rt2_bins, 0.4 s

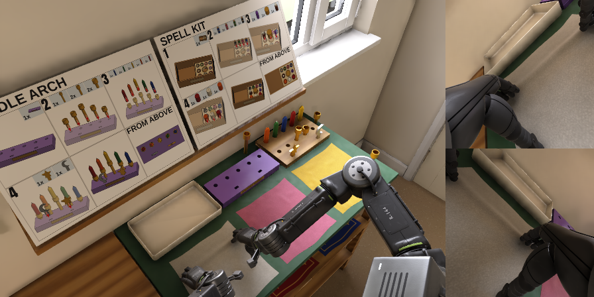R 514 -81 17, 0 0 -100, 100 1 0, 81, tips 12 -10 103, 18 89 104, 3 90 105, -11 90 102, -24 88 86. L 512 96 16, 0 0 -100, -100 0 0, 81, tips 13 11 103, 17 -89 104, 3 -89 105, -11 -90 102, -24 -88 86. Base. Camera 112 346 1091, 53 -45 -72, -64 -77 0

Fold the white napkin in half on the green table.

0 128 128 124 128 128 128 0 128 128 128 128 128 128 128 128 128 128 128 128 128 128 128 128 128 124 128 128 128 0 128 128 128 128 128 128 128 128 128 128 128 128 128 128 128 128 128 128
